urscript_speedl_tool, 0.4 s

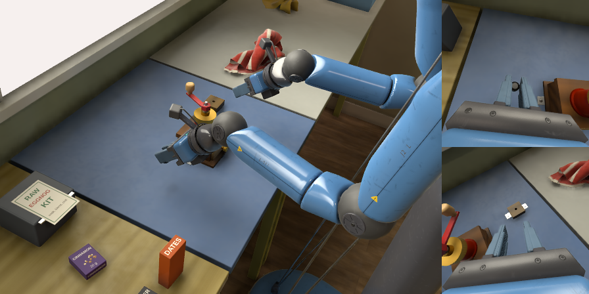R 143 684 1049, -47 71 53, 75 0 66, 36. L -51 731 808, -61 71 36, 51 0 86, 19. Base. Camera 813, 8 65 76, 99 -11 0

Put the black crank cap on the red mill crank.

speedl(in_tool([0.000, 0.000, 0.000, 0.00, 0.00, 0.00]), a=5) # right
rq_move(158) # right
speedl(in_tool([0.101, 0.195, -0.114, -0.24, 0.00, 0.23]), a=5) # left
rq_move(254) # left
set_base([0.000, 0.000, 0.000])
